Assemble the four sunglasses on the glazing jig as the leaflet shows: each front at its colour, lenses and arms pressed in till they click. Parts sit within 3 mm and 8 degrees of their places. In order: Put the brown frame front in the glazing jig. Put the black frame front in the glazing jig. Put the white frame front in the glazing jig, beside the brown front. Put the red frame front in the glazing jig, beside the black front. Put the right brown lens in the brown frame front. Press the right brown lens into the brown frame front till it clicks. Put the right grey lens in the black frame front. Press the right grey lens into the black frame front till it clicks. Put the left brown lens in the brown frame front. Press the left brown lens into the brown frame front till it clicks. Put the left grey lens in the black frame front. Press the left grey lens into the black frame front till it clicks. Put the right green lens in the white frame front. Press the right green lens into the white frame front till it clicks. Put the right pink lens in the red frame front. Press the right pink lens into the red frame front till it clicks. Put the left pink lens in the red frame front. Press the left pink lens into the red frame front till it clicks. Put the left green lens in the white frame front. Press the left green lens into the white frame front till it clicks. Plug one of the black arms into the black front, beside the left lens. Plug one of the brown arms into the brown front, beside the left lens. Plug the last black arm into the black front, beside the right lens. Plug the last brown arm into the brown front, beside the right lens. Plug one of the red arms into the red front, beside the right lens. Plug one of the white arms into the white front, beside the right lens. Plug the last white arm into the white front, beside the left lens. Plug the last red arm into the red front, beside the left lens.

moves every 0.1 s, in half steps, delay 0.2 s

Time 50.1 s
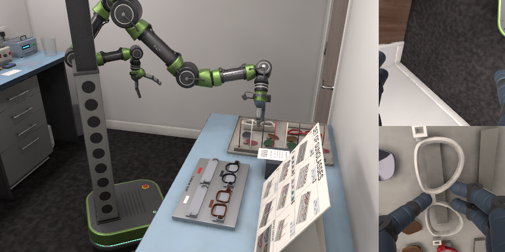C525 R576668616506600501532497595022t500480645i512518646m488518647e492620637 L436677750553585500416553493126t500575645i512426647m488426647e337619729

R395480447511568443500
R386484438512574441500
R384486431512576441500
R385488427514578443500
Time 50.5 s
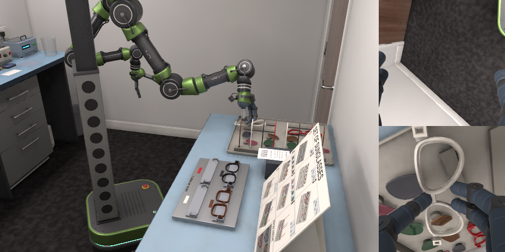C525 R562665608536593499559478577022t500480645i512518646m488518647e471634634 L436676750553585500416553493126t500575645i512426647m488426647e337620729

R387490423514580443500
R390492420514580445500
R392492417515582448500
R397494414516582449500
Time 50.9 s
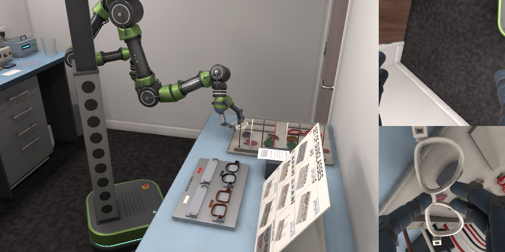C525 R545663595560578484575451544022t500480645i512518646m488518647e447641635 L436676750553585500416553493126t500575645i512426647m488426647e337620729

R403494413518584451500
R408496409519584452500
R414496409518584453500
R419496405520586455500
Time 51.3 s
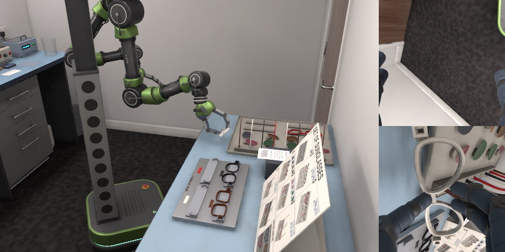C525 R529662581567563461569428504022t500480645i512518646m488518647e431642640 L436676750553584500416553493126t500575645i512426647m488426647e337620729

R423496403521586456500
R430496401525586458500
R436498400526586460500
R442498398528586461500
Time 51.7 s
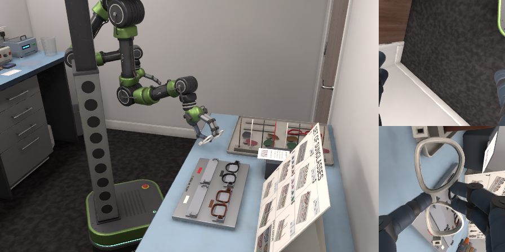C525 R516661564557553438543416467022t500480645i512518646m488518647e427642643 L436676750554584500416553493126t500575645i512426647m488426647e337620729

R446498396529586462500
R452498395532586462500
R456498396534586463500
R462498395534584463500
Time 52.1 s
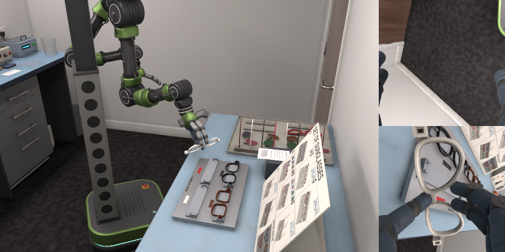C525 R507661547536555424502418442022t500480645i512518646m488518647e432642639 L436676750554584500416553493126t500575645i512426647m488426647e337620729

R466496393535584464500
R472498392537584465500
R477498392540584465500
R482498393541582466500
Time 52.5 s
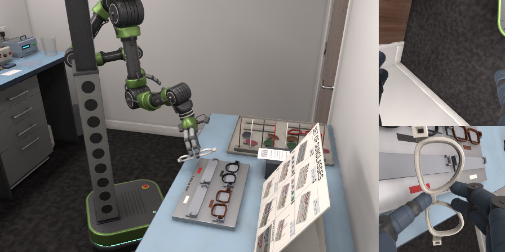C525 R501661530511565425458435437022t500480645i512518646m488518647e440641627 L436676750554584500416553493126t500575645i512426647m488426647e337620729

R486498393543582467500
R491498394543580467500
R495498395546580467500
R498500398546580467500
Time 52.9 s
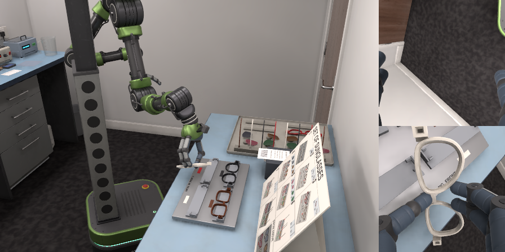C525 R498662513493581441422459453022t500480645i512518646m488518647e448636609 L436676750554584500416553493126t500575645i512426647m488426647e337620729

R501500400548580467500
R503504404548580467500
R507504409548578467500
R508508420546574470500
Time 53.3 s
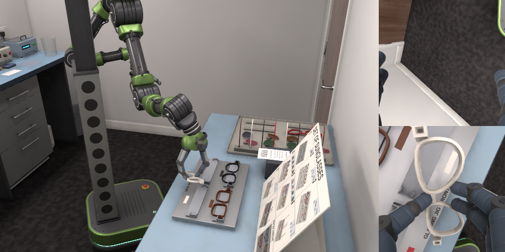C525 R499663497489595469402484486022t500480645i512518646m488518647e454624589 L436676750554584500416553493126t500575645i512426647m488426647e338620729

R510510435542566472500
R509518456530548480500
R504524475518530486500
R503520490
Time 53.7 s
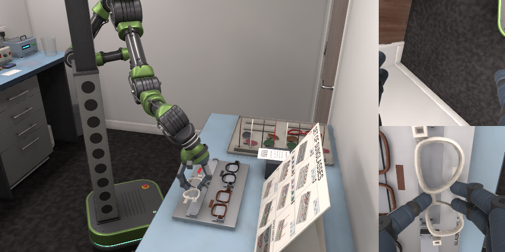C525 R500665485497600496402498521022t500480645i512518646m488518647e455610573 L436676750554584500416553493126t500575645i512426647m488426647e338620728

R500512497502506497500
Rt500504499m500495498
hold
hold
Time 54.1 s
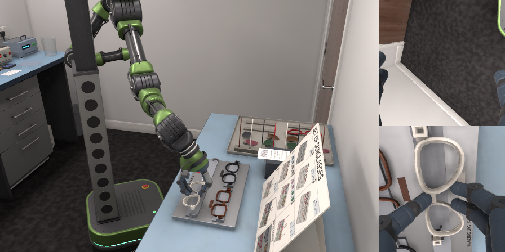C525 R501668484500600501404500527022t500480645i512518646m488518647e455607570 L436676750553584500416553493126t500575645i512426647m488426647e338620728

hold
hold
R500496503
R502496504
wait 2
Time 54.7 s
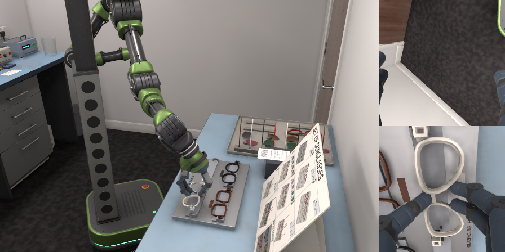C525 R501668484500600500404500527021t500479645i512518646m488517646e455607570 L436676750553584500416553493126t500575645i512426647m488426647e338620728

hold
R500508503498498499500
R502516501497498498500
R502520501
R502518501
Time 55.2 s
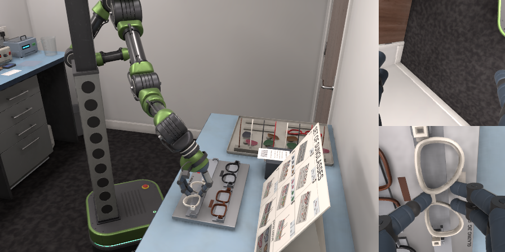C525 R501669484500600500404500527021t500479645i512518646m488517646e455607571 L436676750554584500416553493126t500575645i512426647m488426647e338620728

R500512503
hold
hold
hold
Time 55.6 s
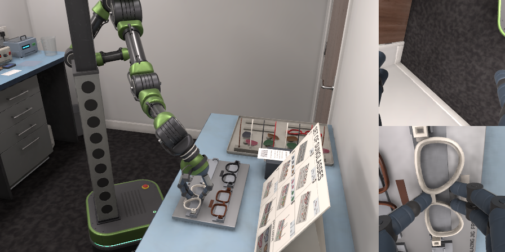C525 R501672484501600499404501526021t500479645i512518646m488517646e455607571 L436676750553584500416553493126t500575645i512426647m488426647e338620728

Rt500504499m500497499
Rt500501500i500499500m500499500
Rt500499500i500501500m500501500
Rt500498500i500502500m500502500
Rt500496500i500504500m500503500
Rt500495500i500504500m500504500
hold
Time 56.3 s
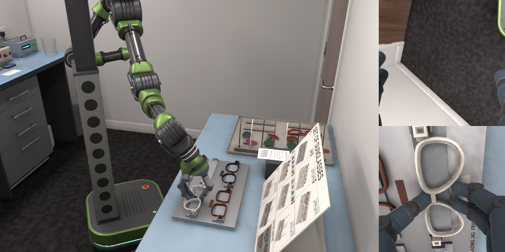C525 R501672484501600499404502526025t500478645i512520647m488519646e455607571 L436676750554584500416553493126t500575645i512426647m488426647e338620728

Rt500497500i500503500m500503500
Rt500499500m500502500
Rt500501500m500502500
R499494502t500501500
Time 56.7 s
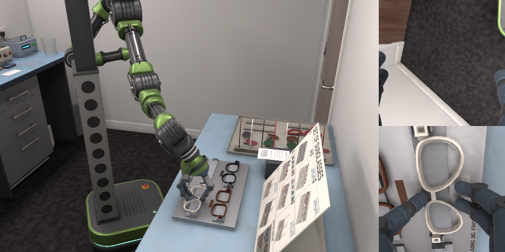C525 R501672484501600499404501526034t500473645i512524647m488524647e455607571 L436676750553584500416553493126t500575645i512426647m488426647e338620728

R499482502
R499468504497498500500
R497464513491486505500
R495468526480472513500
R493476545470456520500
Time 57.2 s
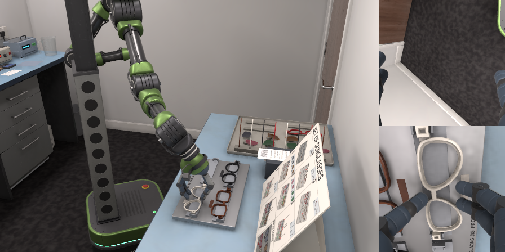C525 R501669484501600498403502526034t500474645i512525647m488525647e455609572 L436676750553584500416553493126t500575645i512426647m488426647e338620728

R491482561460442525500
R491486577455432529500
R491488587453428532500
R494490594453426532500
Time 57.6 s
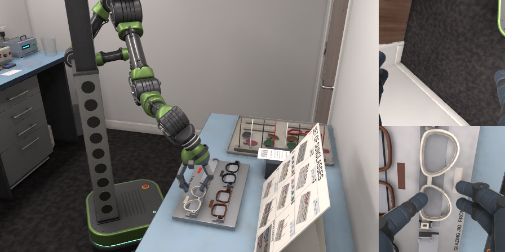C525 R500665490493598480400494502034t500474645i512525647m488525647e454620584 L436676750553585501416553493126t500575645i512426647m488426647e338620728

R497492596453424532500
R502496600454424533500
R506496600456424534500
R509498603456422534500
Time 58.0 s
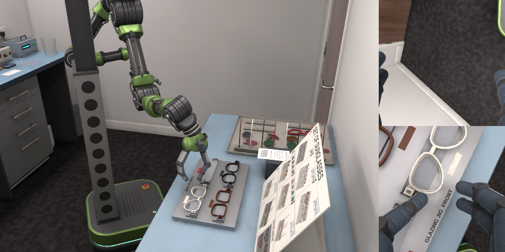C525 R499664504492587451410472466034t500474645i512525647m488525647e450633603 L436676750553585501416553493126t500575645i512426647m488426647e337620729

R513498601458422535500
R516500601459422534500
R520498601460422535500
R525500602463420535500
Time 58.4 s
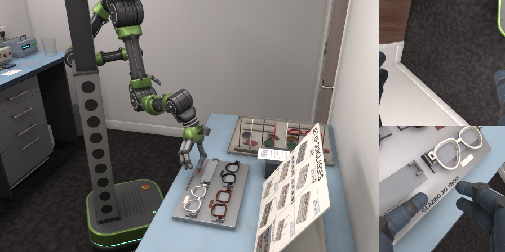C525 R501663520502571430438446443034t500474645i512525647m488525647e444639620 L436676750553585501416553493126t500575645i512426647m488426647e337620729

R530500602463420535500
R536500601465418536500
R539500600466418537500
R543500599468418538500
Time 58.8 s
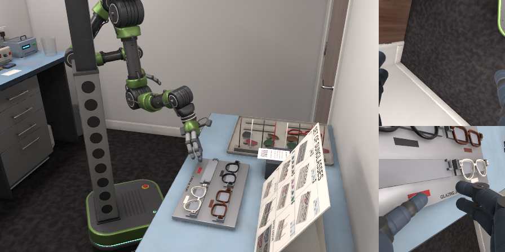C525 R506663536523558422478425438034t500474645i512525647m488525647e436642634 L436676750553585500416553493126t500575645i512426647m488426647e337620729

R548502598471418538500
R555502595472418539500
R561500595472418539500
R565500593474418540500
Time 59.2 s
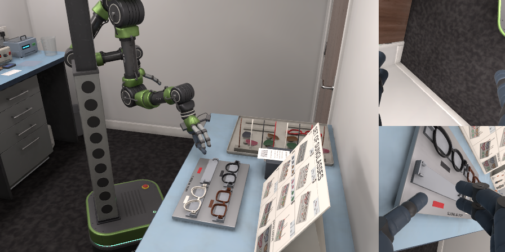C525 R514663551547552428521415452034t500474645i512525647m488525647e431642640 L436676750553584500416553493126t500575645i512426647m488426647e337620729

R569500591475418542500
R574500590479418544500
R581500588480418545500
R585500586482420547500
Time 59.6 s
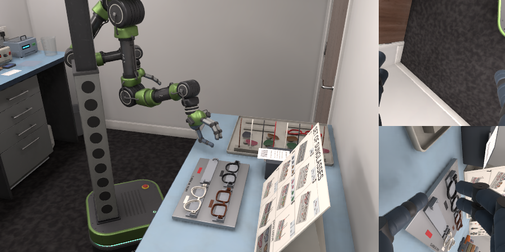C525 R525663567564555446556419483034t500474645i512525647m488525647e431642640 L436676750554584500416553493126t500575645i512426647m488426647e337620729

R589500584482420549500
R593498582482420549500
R597498580484420551500
R601498578485422552500
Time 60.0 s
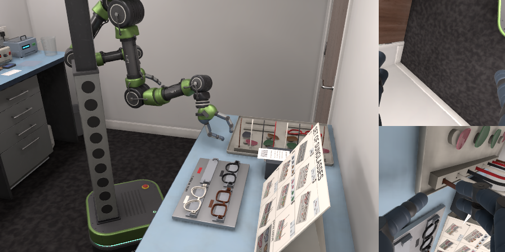C525 R539664581567568469574436521034t500474645i512525647m488525647e442642635 L436676750554584500416553493126t500575645i512426647m488426647e337620729

R605498576486422555500
R611496573487424556500
R612496571488424559500
R611496565488426559500
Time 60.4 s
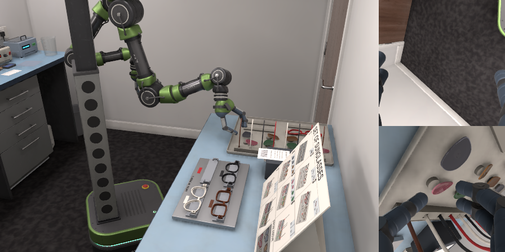C525 R555664594553584489572462558034t500474645i512525647m488525647e462637632 L436676750553584500416553493126t500575645i512426647m488426647e337620729

R609498561489428560500
R598496553490434558500
R585496543491440554500
R561496532493454542500
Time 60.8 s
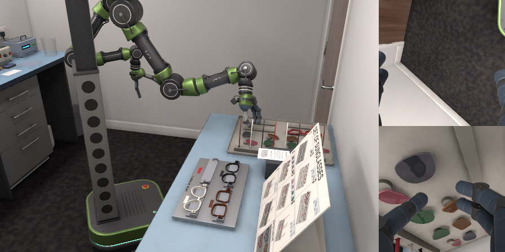C525 R573665604525597500550487585034t500474645i512525647m488525647e487623632 L436677750553585500416553493126t500575645i512426647m488426647e337620729

R540496520495466529500
R519496512498482516500
R506496505
hold
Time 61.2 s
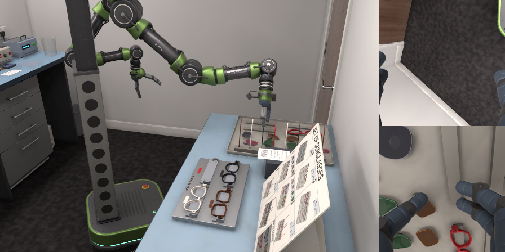C525 R583665609501600500529500596034t500474645i512525647m488525647e501611634 L436677750553585500416553493126t500575645i512426647m488426647e337619729

hold
hold
hold
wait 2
R496498499
